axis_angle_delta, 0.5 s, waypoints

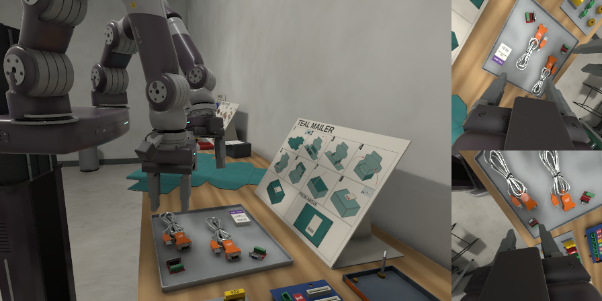R 365 -307 125, -1 1 -100, 100 -7 -1, 50. L 431 -152 165, 9 -28 -96, -76 -64 11, 81. Base. Camera 464 -812 355, 2 97 -22, 100 -2 3

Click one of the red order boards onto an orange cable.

right position: 1.8 -4.5 -7.8; rotation: -0.01 -0.01 1.00 28.8
left position: 3.5 -9.0 -9.8; rotation: -0.22 -0.46 -0.86 21.1
base: 0.0 0.0 0.0
